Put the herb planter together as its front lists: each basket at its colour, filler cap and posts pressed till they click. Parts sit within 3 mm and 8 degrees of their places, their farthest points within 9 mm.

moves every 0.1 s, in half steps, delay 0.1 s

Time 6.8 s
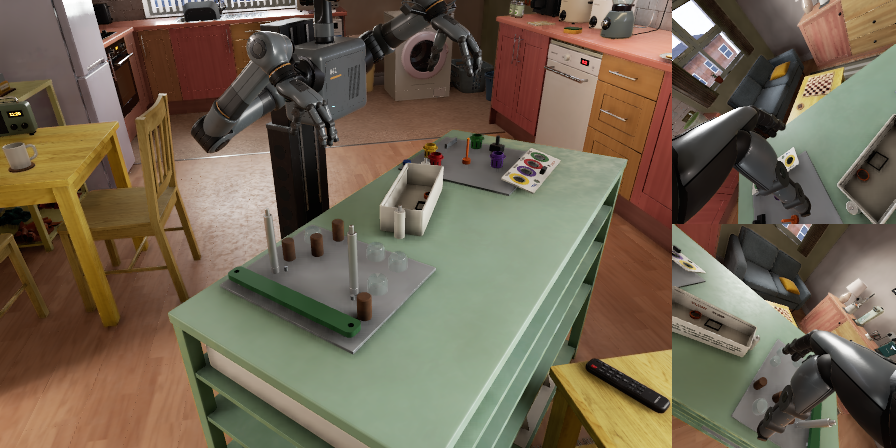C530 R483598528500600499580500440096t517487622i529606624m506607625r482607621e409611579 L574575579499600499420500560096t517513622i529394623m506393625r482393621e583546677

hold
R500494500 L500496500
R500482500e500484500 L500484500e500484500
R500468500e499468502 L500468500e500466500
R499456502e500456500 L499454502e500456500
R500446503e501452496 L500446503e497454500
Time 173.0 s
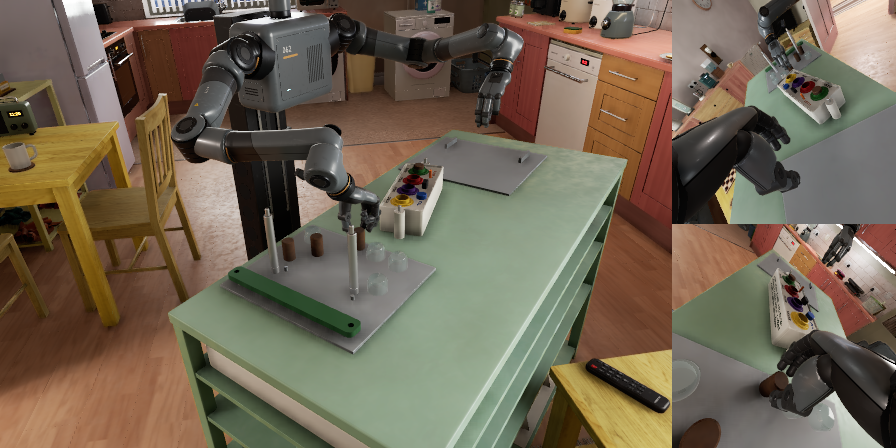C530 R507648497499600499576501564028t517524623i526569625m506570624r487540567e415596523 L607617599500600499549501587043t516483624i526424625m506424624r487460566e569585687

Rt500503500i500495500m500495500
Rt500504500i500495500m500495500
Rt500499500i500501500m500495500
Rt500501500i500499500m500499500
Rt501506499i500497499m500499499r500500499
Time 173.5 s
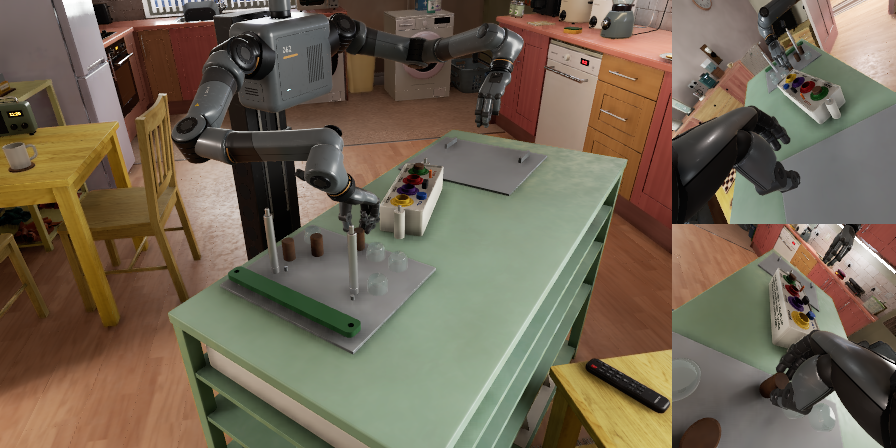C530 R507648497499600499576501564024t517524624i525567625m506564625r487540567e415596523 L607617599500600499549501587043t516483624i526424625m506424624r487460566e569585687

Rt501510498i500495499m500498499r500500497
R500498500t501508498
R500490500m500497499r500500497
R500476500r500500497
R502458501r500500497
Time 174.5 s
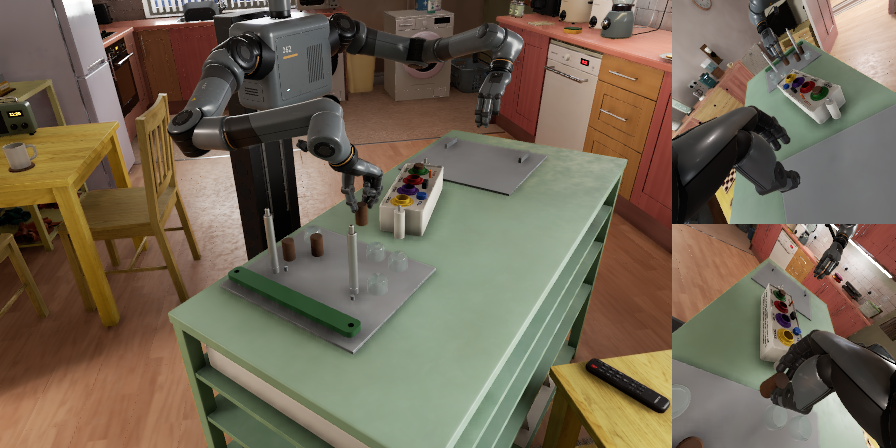C530 R512627502500600498577501564022t516526624i525566625m506565625r487540559e416590520 L607617599500600499549501587043t516483624i526424625m506424624r487460566e569585687

R558468586t501509498m500496499
R563486590m500496498r500501499
R563496592
R562498591i500494498r500501499
R562500591t501510498r500501499
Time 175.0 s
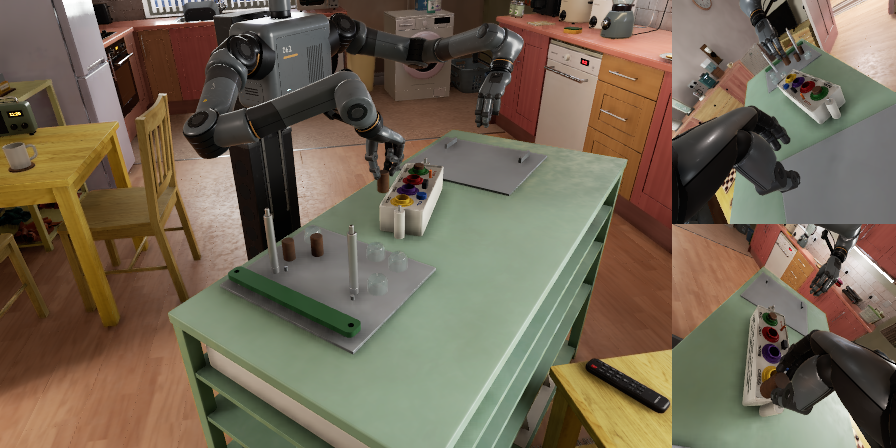C530 R528622526499600498577502564022t516526623i525566625m506565624r487542557e428593520 L607617599500600499549501587043t516483624i526424625m506424624r487460566e569585687

R562502591
R560504590t502510498
R556508585
R547516570
R536524555
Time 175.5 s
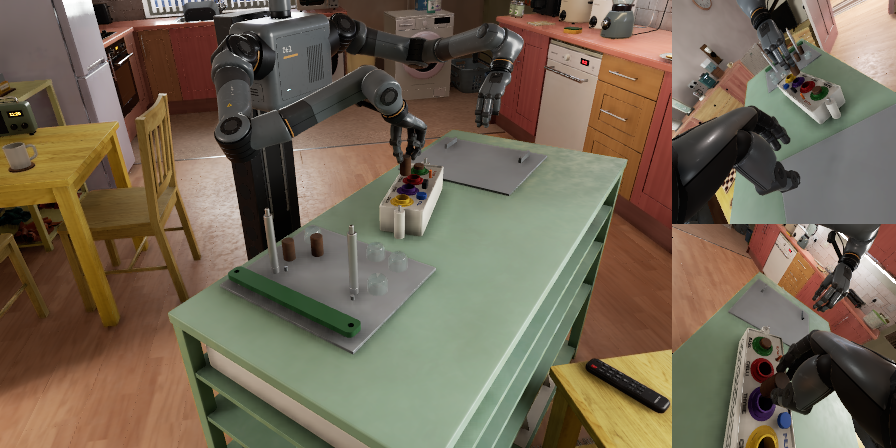C530 R545623550499600498577502564022t517526624i525565624m506564624r486543556e444598523 L607617599500600499549501587043t516483624i526424625m506424624r487460566e569585687

R520524533
R508520513
R502512504
hold
hold
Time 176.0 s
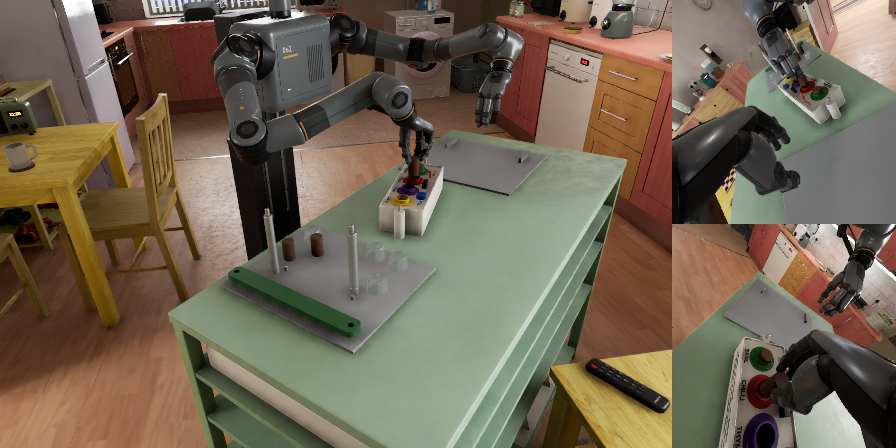C530 R549629556499600498577501564022t517526624i525565624m506564624r486543556e447600525 L607617599500600499549501587043t516483624i526424625m506424624r487460566e569585687

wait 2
R500502500
R502508501500500503500
R502510501
R502508501
R500508500
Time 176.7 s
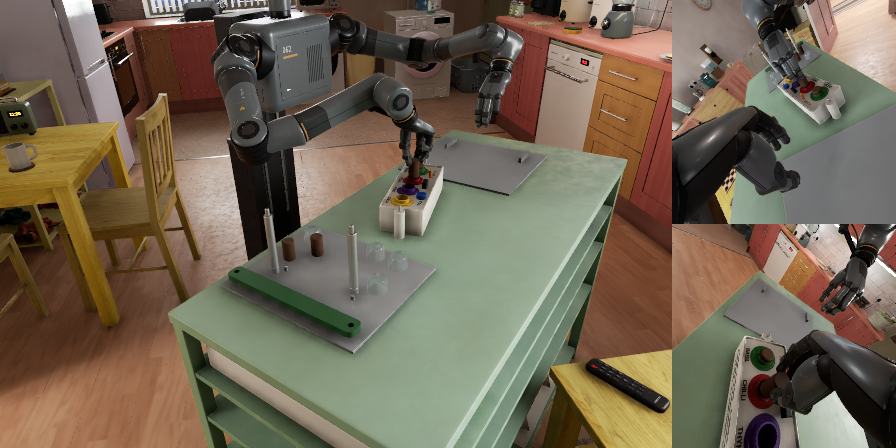C530 R549630556498600499577502564022t517526624i525565624m506564624r486543556e448600526 L607617599500600499549501587043t516483624i526424625m506424624r487460566e569585687

R500508500
hold
hold
hold
R499508502
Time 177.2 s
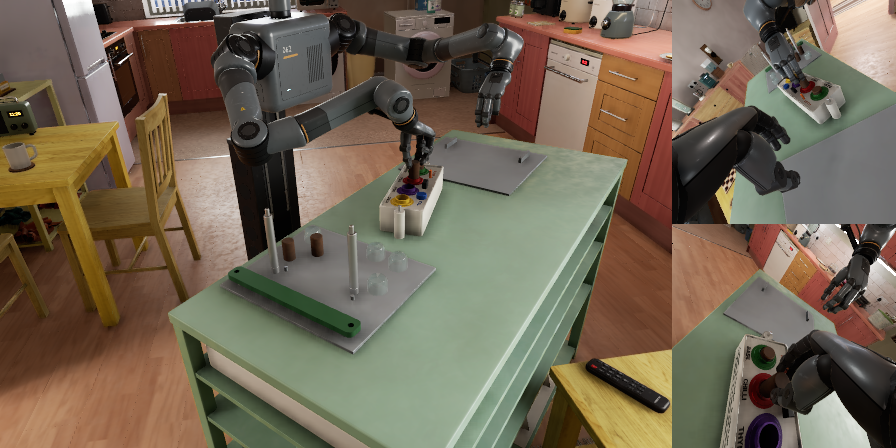C530 R550631556498600499577502564022t517526624i525565624m506564624r486543556e448601526 L607617599500600499549501587043t516483624i526424625m506424624r487460566e569585687

R499516502
R498526499
R500532500t500508498i500496499m500497499
R500528500t500503500i500499500m500499500
R500520500t500499500i500501500m500501500
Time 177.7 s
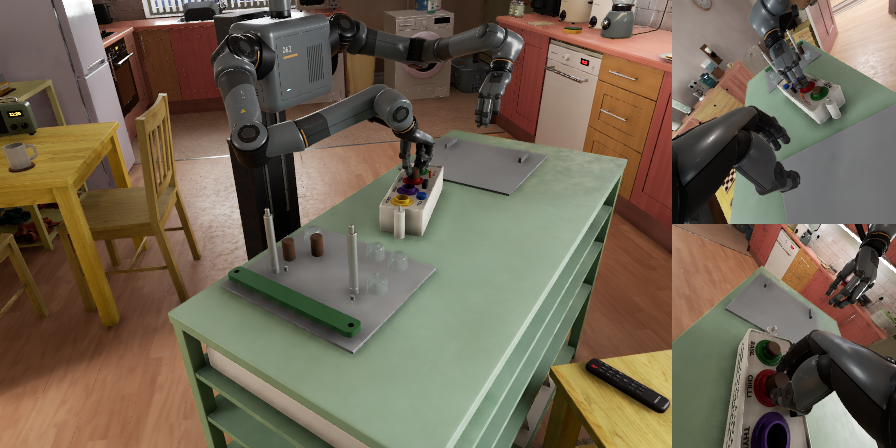C530 R549638556498600499577502564023t517526624i525566625m506565624r486543556e447603527 L607617599500600499549501587043t516483624i526424625m506424624r487460566e569585687

Rt500499500i500501500m500501500
R499502502t500498500i500502500m500502500
Rt500498500i500502500m500503500
Rt500496500i500504500m500504500
Rt500497500m500504500r500499503
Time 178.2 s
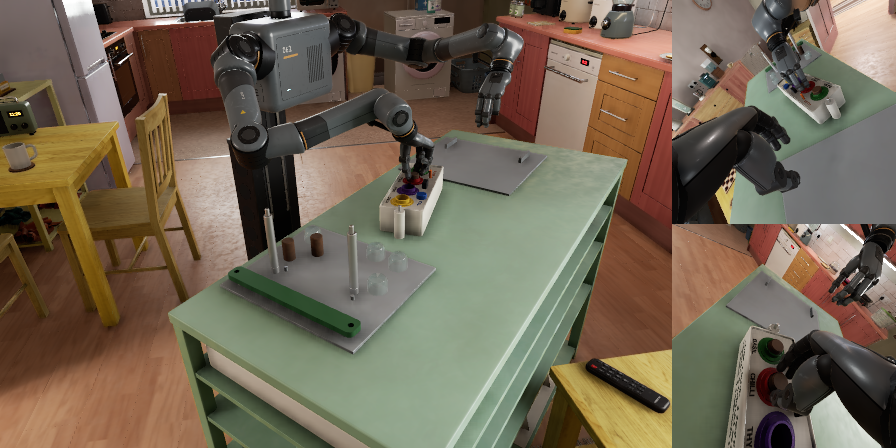C530 R549639556498600499577502564031t516522624i526570625m506569624r486543556e447603527 L607617599500600499549501587043t516483624i526424625m506424624r487460566e569585687

Ri500503500m500503500r500499505
Rm500502500r500500506
R500492500r500499506
R498482496t500499500i500502500m500503500r500499505
R486474485500498500500t500496500i500504500m500505500r500499504
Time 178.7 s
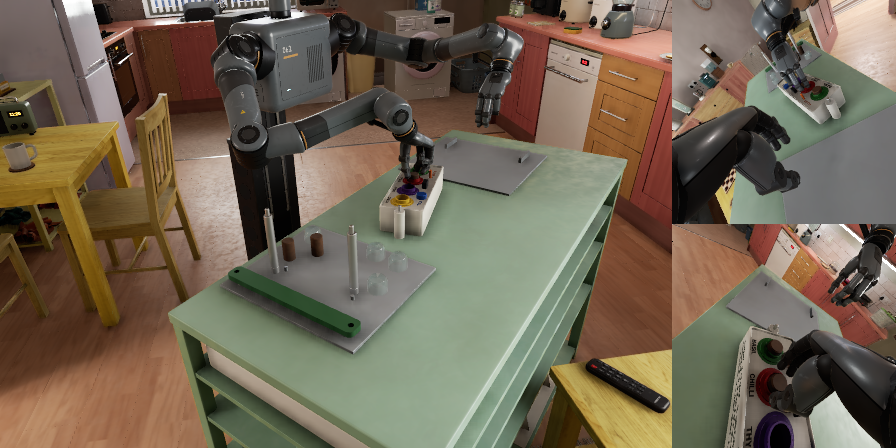C530 R549637556498600499577502564036t516521624i526573625m506573624r487541565e447603527 L607617599500600499549501587043t516483624i526424625m506424624r487460566e569585687

R469472472500496500500m500504500
R449478452500492500500
R432488434500490500500 L498498499
R424496428500488500500
R424498425500488500500
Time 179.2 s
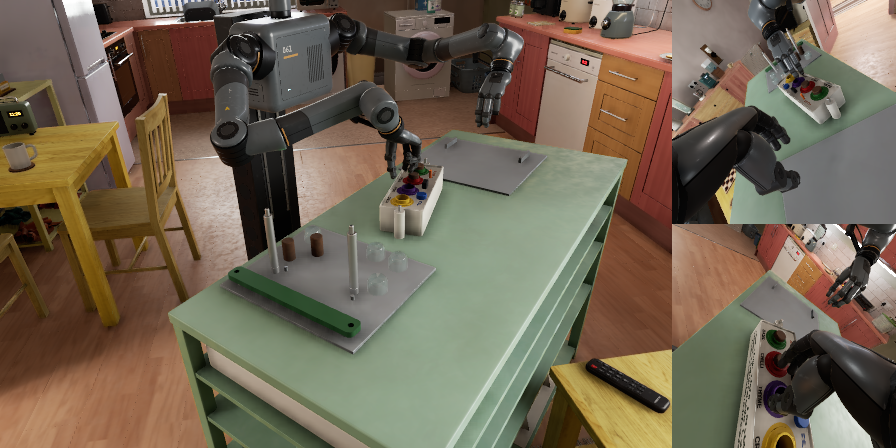C530 R535633542499600498572502570042t516517624i526576625m506576624r487541566e433598522 L607617599500600499549501587043t516483624i526424625m506424624r487460566e569585687

R422498424500488500500
R422500424502488501500
R422500424502488501500
R422500424499488502500e445468496
R422500424499488502500
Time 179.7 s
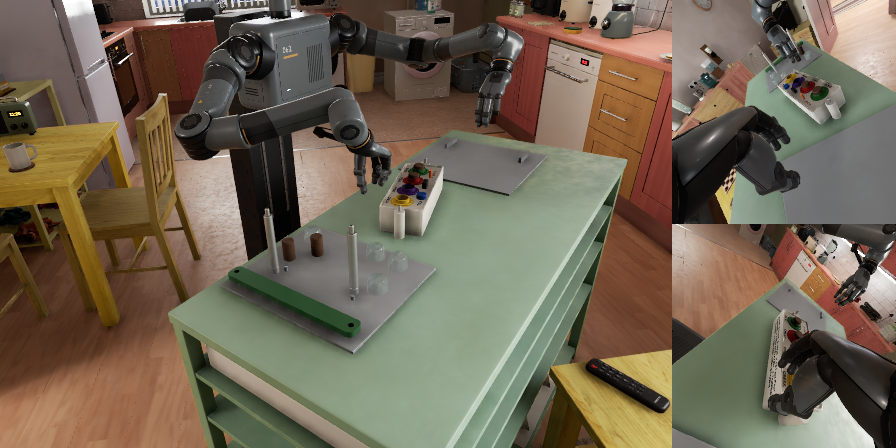C530 R513632522500600498563502578042t516517624i526576625m506576624r487541566e415591521 L607617599500600499549501587043t516483624i526424625m506424624r487460566e569585687

R422500424500490500500
R422504424502490501500
R424506425500488503500
R425512426499488502500
R432520431500490500500
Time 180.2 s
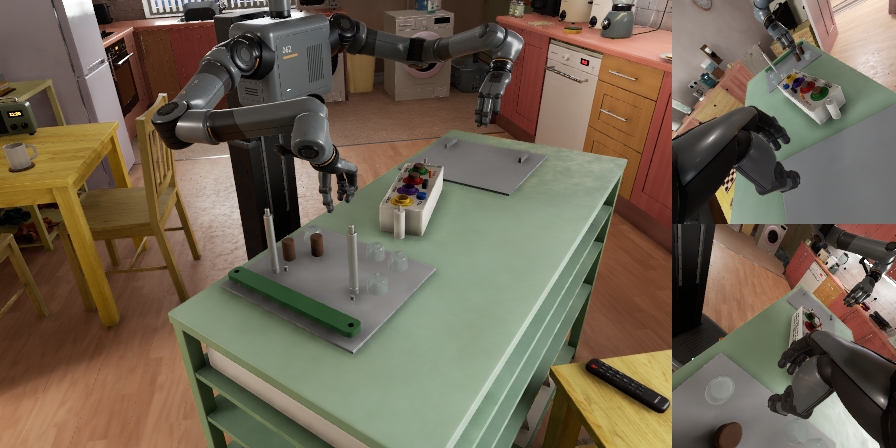C530 R491633501500600499554501584042t516517624i526576625m506576624r487541566e405586522 L607617599500600499549501587043t516483624i526424625m506424624r487460566e569585687

R445530446500492500500
R460538463499494502500
R478534479499496502500
R492524491
hold
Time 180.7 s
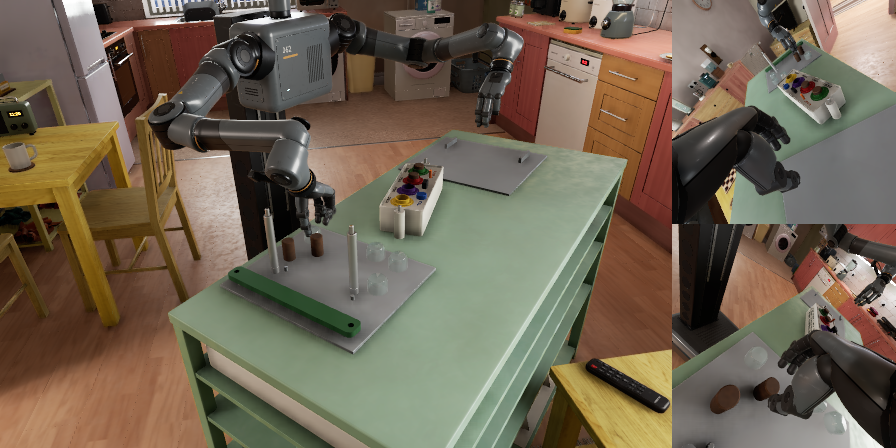C530 R482641492500600499550501587042t516517624i526576625m506576624r487541566e404587523 L607617599500600499549501587043t516483624i526424625m506424624r487460566e569585687

hold
R502500501
hold
R500500500
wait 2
R500504500
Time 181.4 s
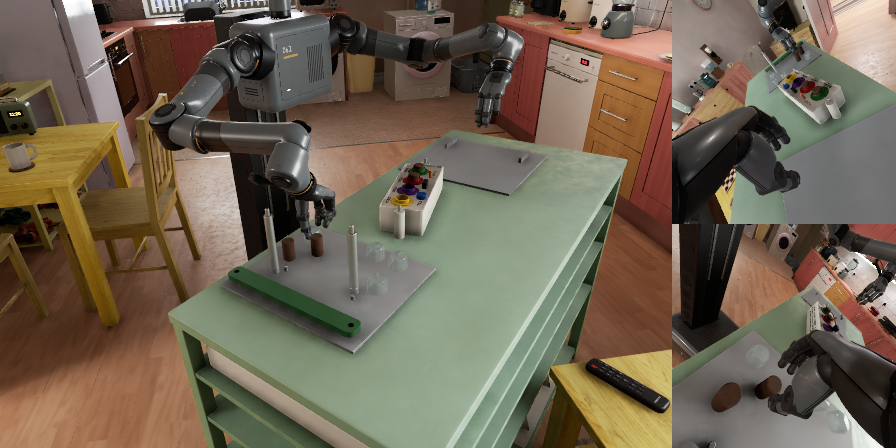C530 R482642492500600499550501587042t516517624i526576625m506576624r487541566e404587523 L607617599500600499549501587043t516483624i526424625m506424624r487460566e569585687

R500512500t500504500i500497500m500497500
R500520500t501504500i500499500m500499500
R500524500t501508499i500497500m500497500r500500498
R499520502t500505500i500496500m500496500r500499500
R499514502t500504500i500495500m500495500
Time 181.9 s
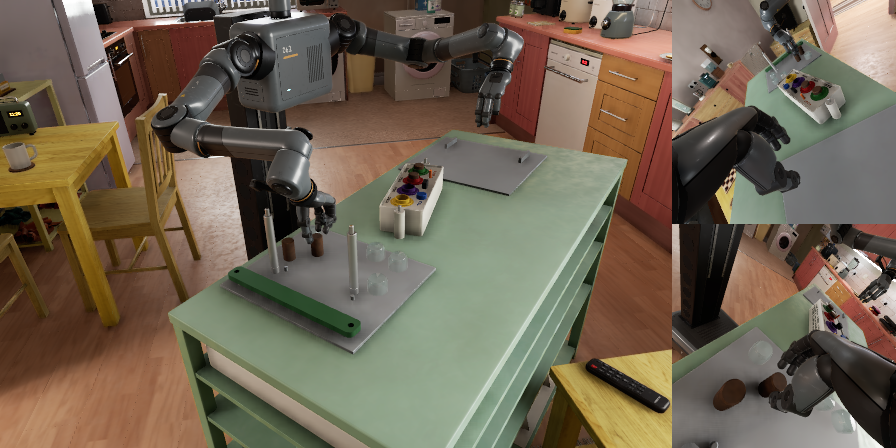C530 R482647492500600499550501587032t517524623i526572625m506573624r487540565e405589523 L607617599500600499549501587043t516483624i526424625m506424624r487460566e569585687

R500508500t500503500i500495500m500495500r500500501e502496497
Rt500504500i500495500m500495500
R500498500500500500500i500495500m500495500
Rt500499500i500497500m500495500
Rt500501500m500499500
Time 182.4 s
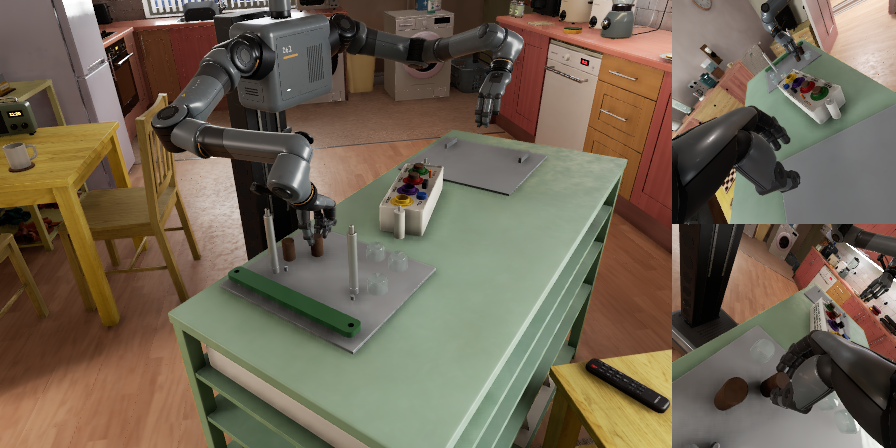C530 R482648492500600499550501587024t517526624i525566625m506566625r487540566e405589523 L607617599500600499549501587043t516483624i526424625m506424624r487460566e569585687

R500500500t501507498i500498499m500499499r500500499
Rt501512498i500496499m500498499r500500497
Rt501512497m500497498
R500498500i500494498m500495498r500500497
R500490500i499493498r500500497
